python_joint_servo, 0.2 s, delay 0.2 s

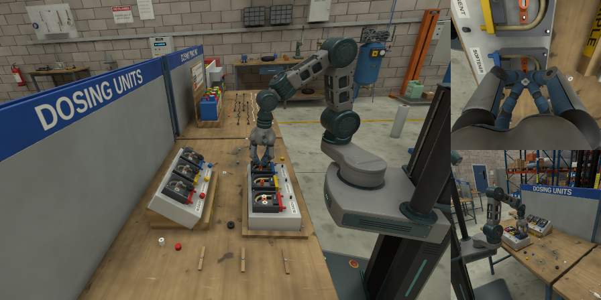R joints 62 -84 4 124 1 47 55, 436 -28 118, 7 2 -100, 84 -55 5, 13, tips 0 -15 157, 14 0 158, 0 16 158, -18 0 157. Torso joints 580. Base. Camera 318 803 612, 27 -84 -46, -96 -28 -5
arm.servo_j([1.076, -1.466, 0.078, 2.173, 0.015, 0.822, 0.958])
arm.gripper.move(0.013)
arm.move_thumb(0.000, -0.015, 0.157)
arm.move_index(0.014, 0.000, 0.158)
arm.move_middle(0.000, 0.016, 0.158)
arm.move_ring(-0.018, 0.000, 0.157)
torso.move(0.580)
base.move(0.000, 0.000, 0.000)

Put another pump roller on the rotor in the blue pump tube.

arm.servo_j([1.073, -1.466, 0.079, 2.171, 0.015, 0.822, 0.955])
arm.gripper.move(0.021)
arm.move_thumb(0.000, -0.019, 0.157)
arm.move_index(0.018, 0.000, 0.158)
arm.move_middle(0.000, 0.021, 0.158)
arm.move_ring(-0.023, 0.000, 0.158)
